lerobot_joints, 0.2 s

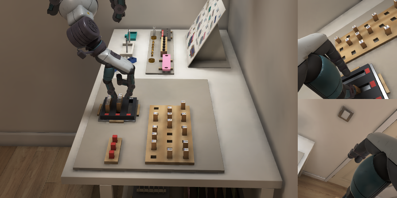R joints 99 50 -64 114 -114 94 -123, 668 -182 523, 0 0 -100, 100 0 0, 119, tips 21 -14 152, 30 130 154, 6 130 155. L joints 100 60 -123 118 28 -60 100, 600 295 88, 0 1 -100, -97 -24 -1, 11, tips 21 -35 153, 23 -79 155, 9 -54 81. Torso joints 551. Camera 984 -1036 768, -19 87 -45, 98 21 -1
{"right_j1.pos": 99.1, "right_j2.pos": 50.0, "right_j3.pos": -64.3, "right_j4.pos": 113.7, "right_j5.pos": -114.1, "right_j6.pos": 94.3, "right_j7.pos": -122.7, "right_grip.pos": 100, "right_thumb_x.pos": 21.3, "right_thumb_y.pos": -13.6, "right_thumb_z.pos": 151.9, "right_index_x.pos": 30.0, "right_index_y.pos": 129.6, "right_index_z.pos": 153.6, "right_middle_x.pos": 5.7, "right_middle_y.pos": 130.3, "right_middle_z.pos": 154.5, "left_j1.pos": 99.5, "left_j2.pos": 59.7, "left_j3.pos": -123.4, "left_j4.pos": 118.4, "left_j5.pos": 28.0, "left_j6.pos": -60.3, "left_j7.pos": 99.8, "left_grip.pos": 9, "left_thumb_x.pos": 21.2, "left_thumb_y.pos": -35.1, "left_thumb_z.pos": 153.4, "left_index_x.pos": 23.2, "left_index_y.pos": -78.8, "left_index_z.pos": 155.2, "left_middle_x.pos": 8.6, "left_middle_y.pos": -54.5, "left_middle_z.pos": 81.4, "t1.pos": 551.3}

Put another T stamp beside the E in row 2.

{"right_j1.pos": 99.0, "right_j2.pos": 50.0, "right_j3.pos": -64.4, "right_j4.pos": 113.5, "right_j5.pos": -114.2, "right_j6.pos": 94.1, "right_j7.pos": -122.9, "right_grip.pos": 100, "right_thumb_x.pos": 21.2, "right_thumb_y.pos": -13.5, "right_thumb_z.pos": 151.9, "right_index_x.pos": 30.0, "right_index_y.pos": 129.5, "right_index_z.pos": 153.6, "right_middle_x.pos": 5.7, "right_middle_y.pos": 130.2, "right_middle_z.pos": 154.5, "left_j1.pos": 100.7, "left_j2.pos": 54.7, "left_j3.pos": -122.6, "left_j4.pos": 114.9, "left_j5.pos": 31.7, "left_j6.pos": -60.4, "left_j7.pos": 99.4, "left_grip.pos": 7, "left_thumb_x.pos": 21.2, "left_thumb_y.pos": -36.1, "left_thumb_z.pos": 153.4, "left_index_x.pos": 23.0, "left_index_y.pos": -78.6, "left_index_z.pos": 155.1, "left_middle_x.pos": 8.6, "left_middle_y.pos": -54.5, "left_middle_z.pos": 90.4, "t1.pos": 551.2}
